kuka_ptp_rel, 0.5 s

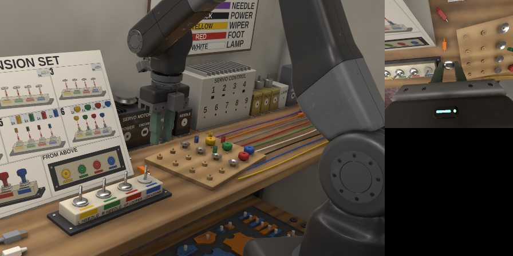R joints -33 41 89 0 49 1, 506 210 102, 0 0 -100, 53 -85 0, 26. Torso joints 462. Base. Camera -448 431 492, 90 -28 -34, -25 -96 11

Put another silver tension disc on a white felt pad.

PTP_REL {A1 -9.36, A2 -2.63, A3 8.08, A4 0.01, A5 -5.45, A6 9.35}
GRIP(14.1)
